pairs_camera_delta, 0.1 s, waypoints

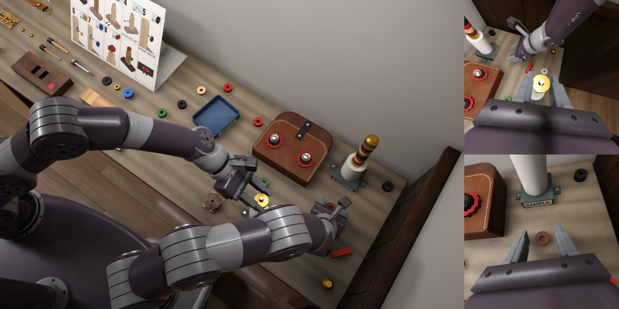R 293 152 1088, 40 -26 88, 85 46 -25, 53. L 71 109 897, 66 59 47, -49 81 -33, 34. Base. Camera 1104, -4 -40 -91

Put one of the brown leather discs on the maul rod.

R: position x=+1 y=+4 z=+18 rotation rx=+0.0 ry=+0.1 rz=+0.0 | L: position x=+3 y=+24 z=+55 rotation rx=+0.0 ry=-0.1 rz=+0.0 grip=-34 | base forward=+0 left=+0 turn_left=+0.0
